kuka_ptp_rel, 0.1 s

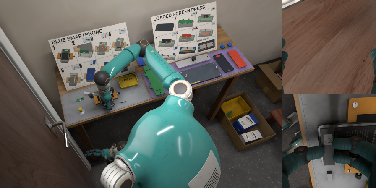R joints 117 48 -65 116 -84 97 -55, 417 -33 826, 0 0 -100, 86 -51 0, 10, tips 0 -15 129, 12 12 130, -12 12 130. L joints 7 2 -35 132 -59 -96 35, 313 204 593, 47 53 -71, -80 -8 -59, 126, tips 0 75 145, 12 -74 147, -12 -74 147. Torso joints 303. Base. Camera -115 340 1903, 34 -42 -84, -77 -63 1

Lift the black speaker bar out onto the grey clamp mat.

R: PTP_REL {A1 0.18, A2 -0.02, A3 0.14, A4 -0.03, A5 0.23, A6 0.15, A7 0.07}
R: GRIP(0.0)
